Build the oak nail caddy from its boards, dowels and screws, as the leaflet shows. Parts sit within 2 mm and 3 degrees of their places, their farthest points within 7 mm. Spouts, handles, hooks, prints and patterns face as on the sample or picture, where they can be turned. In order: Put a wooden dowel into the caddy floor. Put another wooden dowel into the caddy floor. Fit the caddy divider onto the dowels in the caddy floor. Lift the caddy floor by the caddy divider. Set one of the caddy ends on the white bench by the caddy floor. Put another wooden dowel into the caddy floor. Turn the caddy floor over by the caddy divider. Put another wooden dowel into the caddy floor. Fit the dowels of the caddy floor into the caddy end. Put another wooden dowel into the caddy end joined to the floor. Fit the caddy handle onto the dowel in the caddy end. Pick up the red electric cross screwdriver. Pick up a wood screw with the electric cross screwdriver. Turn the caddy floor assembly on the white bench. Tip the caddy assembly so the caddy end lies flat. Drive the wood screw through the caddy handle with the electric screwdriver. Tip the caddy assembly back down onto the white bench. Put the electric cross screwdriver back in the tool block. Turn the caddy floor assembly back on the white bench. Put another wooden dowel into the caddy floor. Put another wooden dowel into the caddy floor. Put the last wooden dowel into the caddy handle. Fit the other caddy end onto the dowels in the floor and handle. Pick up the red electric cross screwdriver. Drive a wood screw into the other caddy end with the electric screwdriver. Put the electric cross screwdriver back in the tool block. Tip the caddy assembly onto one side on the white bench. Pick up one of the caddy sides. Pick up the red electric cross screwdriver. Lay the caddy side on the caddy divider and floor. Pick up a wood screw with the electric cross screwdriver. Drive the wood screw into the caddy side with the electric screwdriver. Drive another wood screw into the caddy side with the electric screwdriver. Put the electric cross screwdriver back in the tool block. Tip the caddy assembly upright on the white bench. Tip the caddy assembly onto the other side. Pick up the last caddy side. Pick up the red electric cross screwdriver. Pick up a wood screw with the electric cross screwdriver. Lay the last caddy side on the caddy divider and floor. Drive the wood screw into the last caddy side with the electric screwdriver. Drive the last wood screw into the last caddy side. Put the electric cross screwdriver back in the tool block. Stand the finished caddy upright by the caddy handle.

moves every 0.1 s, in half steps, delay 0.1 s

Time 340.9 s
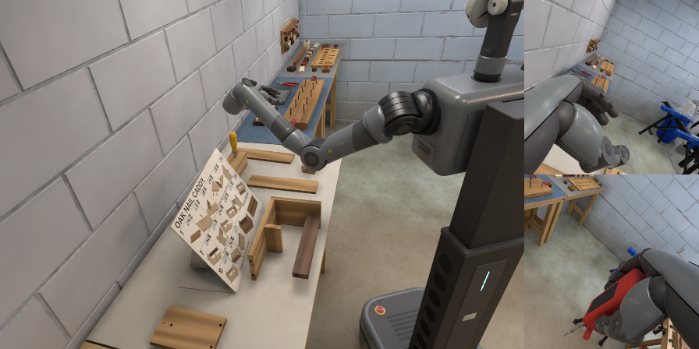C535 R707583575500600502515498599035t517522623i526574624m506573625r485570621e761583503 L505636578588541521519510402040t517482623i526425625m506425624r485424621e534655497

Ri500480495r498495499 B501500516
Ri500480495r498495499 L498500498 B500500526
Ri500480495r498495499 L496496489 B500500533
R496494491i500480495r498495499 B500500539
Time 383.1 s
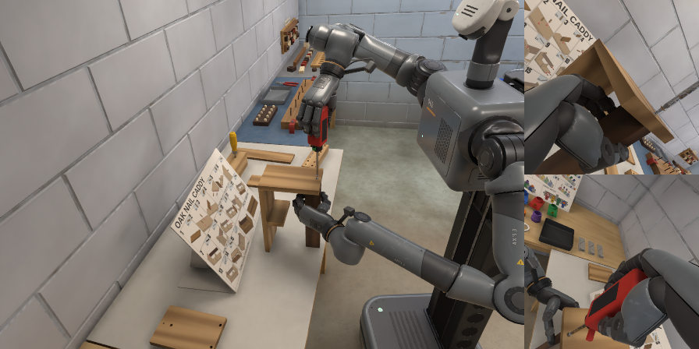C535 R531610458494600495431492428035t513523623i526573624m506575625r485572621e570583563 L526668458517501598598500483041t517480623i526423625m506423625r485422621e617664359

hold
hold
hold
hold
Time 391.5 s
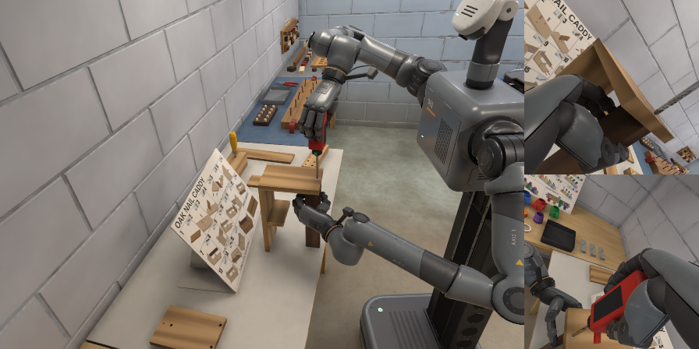C535 R532613457493600494433491426034t505523622i526570624m506576625r485574621e571584564 L526668458519501598598500481041t517481623i526424625m506423625r485422621e617664359

R502466500500500502500t516549476e504482496 L502500500
R504454498i498477492r501493498e504478494 L502500500500498500500
R504454498e502482494
R502466498500502500500t511550476
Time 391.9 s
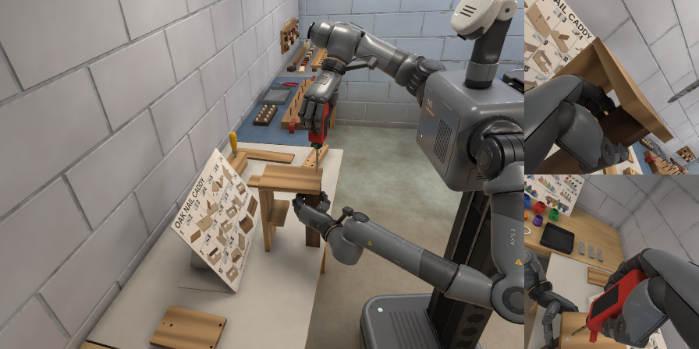C535 R533605457492600494433490426034t508523622i526572624m506576626r485572621e571581563 L526668459519500598598499481041t517481623i526424625m506423625r485422621e617664359

R500478500
R502488500
hold
Rt512549476
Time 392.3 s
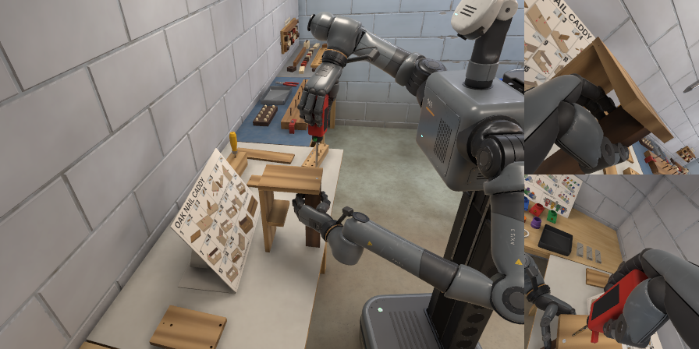C535 R532603457493600494433490427034t506523622i526571624m506576626r485573621e571580562 L526668459519500598598499481041t517481623i526424625m506423625r485422621e617664359

hold
hold
hold
hold
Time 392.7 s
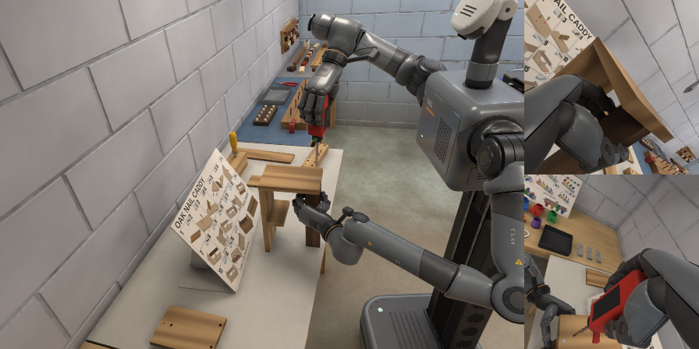C535 R533603457492600494433490427034t504523621i526571624m506576626r485574621e571580562 L526668459519500598598499481041t517481623i526424625m506423625r485422621e617664359

Rt513548477i498479493r501492498
hold
hold
R500502508500502500500
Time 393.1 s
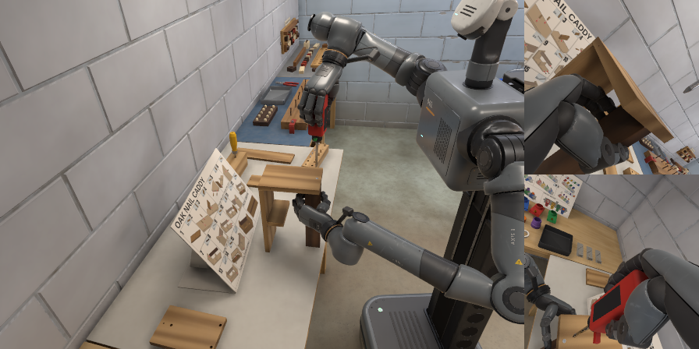C535 R533603457493600494433490427033t503523621i526570624m506576626r485575621e571580562 L526668458519500598598499481041t517481623i526424625m506423625r485422621e617664359

R500506520500508500500
R501510544500516500500
R499516564500524498500 L502500498
R497522580500530498500
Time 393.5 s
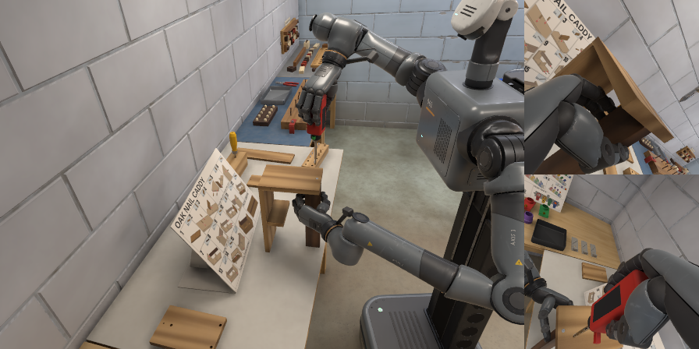C535 R532605464492600494427490433033t502523621i526570624m506576626r485575621e574580566 L526668458519500598598500481041t517481623i526424625m506423625r485422621e617664359

R497524590502532498500 Lt509449476r500509498
R498524592502534496500 L502500500
R498526590502536496500 L502500502498498500500
R498526590502534498500 L502496510494498500500e482478480
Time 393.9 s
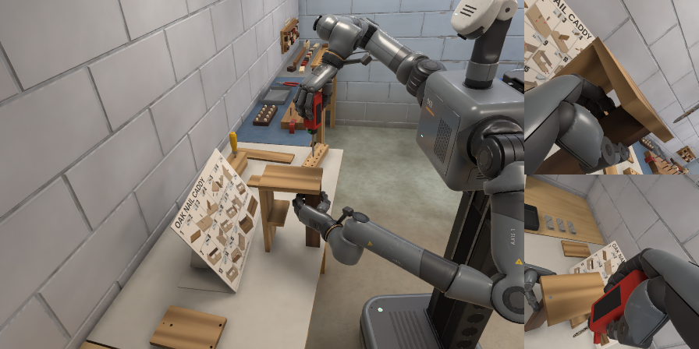C535 R531611484494600496412492453033t502523621i526570624m506576626r485575621e587582577 L526668459519501598598500481041t517481623i526424625m506423625r485422621e617664359

R498524590502534498500 L504494518490500500500e467466471
R498526592502534496500t513548478m500476492r501492498 L507492532484500502500
R497526590502534496500 L511490542482502504500e435430461
R497520574500528498500 L513492540484504504500e478494502
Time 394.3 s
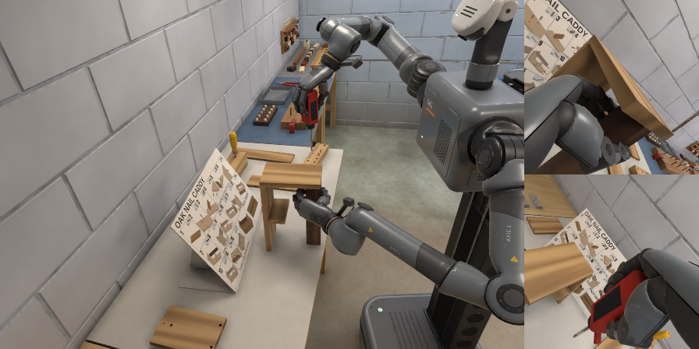C535 R530617503495600498403495478033t501523621i526570624m506576626r485575621e602583584 L527667464518510598598500481041t518481623i526424625m506423624r485423621e610657354

R497514554500520498500 L509494532484502502500e523554540
R499510544502516498500 L506496526486498500500e527562548
R499510542502516500500 L506496526486498502500e517550546
R497516558502522498500 L509498544478500504500e503550556
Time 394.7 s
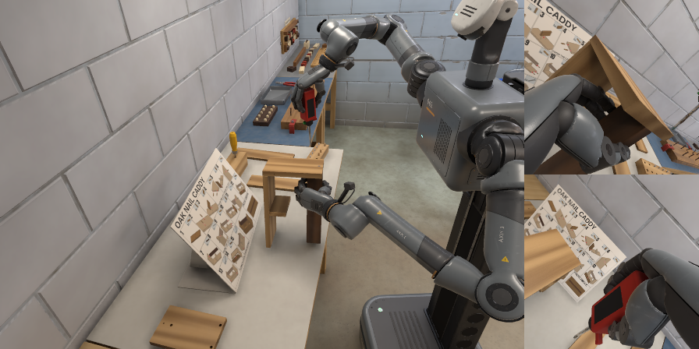C535 R530621517496600499400496495032t499523621i526569624m506576626r485575621e614583587 L529666472519522596598501481041t518481623i526424625m506423624r485423621e611665361

R495522580502530498500 L513498566468502505500e487550570
R496526594502534498500 L515502578464502507500
R498526596502534498500t517548478 L515506580462500509500
R497524586500532498500 L515512576462500507500
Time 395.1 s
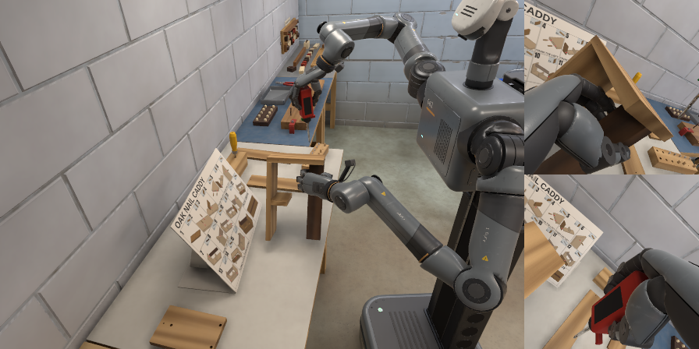C535 R529626533498600500401498516032t499523621i526569624m506576626r485575621e621583587 L532667485518543588598501479041t518481623i526424625m506424624r485423621e608672372

R495520572500530498500 L517516572464500507500
R497514550502520498500 L515520564464500509500
R499506530502512498500 L515524558464500509500
R500500514 L511530542466500509500
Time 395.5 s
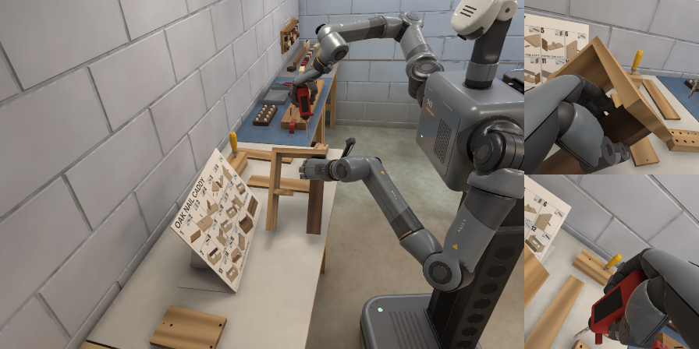C535 R528631548499600500406499534032t500523621i526569624m506576626r485575621e628583587 L535672500515568572598502479041t518481623i526424625m506424624r485423621e599676388

R502498504502502500500 L506536522466500509500
Rt518548478r501492499 L498536492468500509500
L491532466470500509500t504449475m500516495r500506499
L487536444470500509500
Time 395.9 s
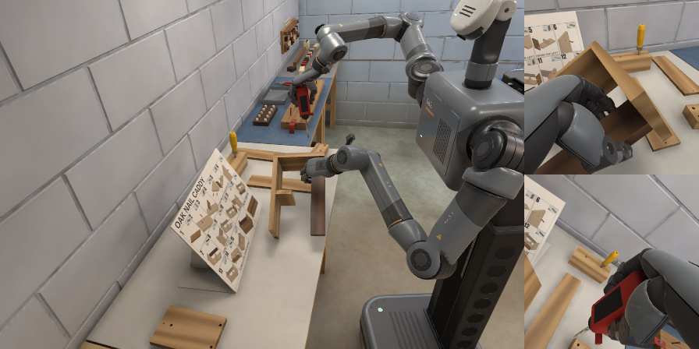C535 R528631549499600500407499536033t501523621i526569624m506576626r485575621e628583587 L535681502510585552598502478041t521481624i526423625m506424624r485426620e591675395

L485538434472502508500
L483538434474502508500e495484456
L483540434474500508500e497484458
L483540434476500508500t503449476r500507499e503486462
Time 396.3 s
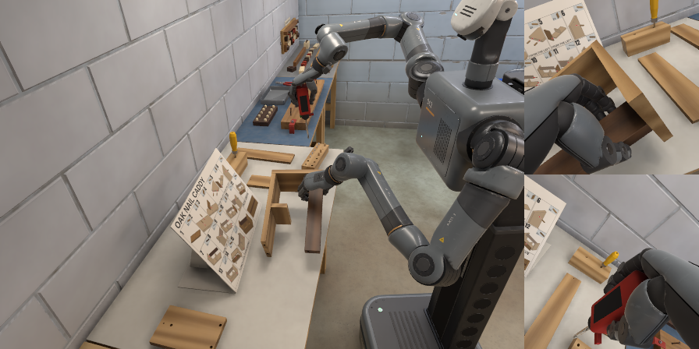C535 R528631549499600501407499536033t501523621i526569624m506576626r485575621e628583587 L531693486506595530597501477041t520481623i526423625m506424624r485425620e589671386

L485538440478500508500e505490466
L489534450478502510500
L491532462480502508500
L494528476484500506500
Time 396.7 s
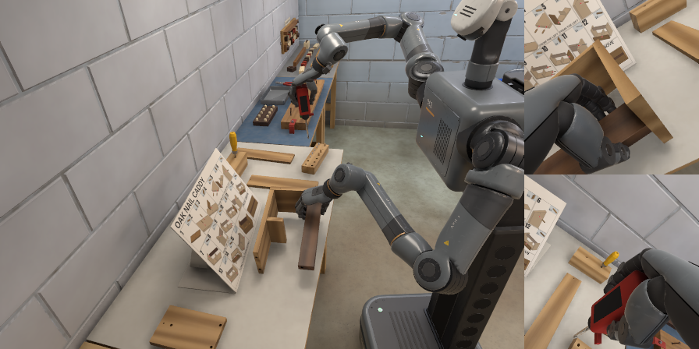C535 R528631549499600501407499536033t501523621i526569624m506576626r485575621e628583587 L528700475502599515597502475041t518481623i526424625m506424624r485424621e590669381

L496526486486500506500
L500522492488500506500
L500518492490500506500
L500512494494500506500
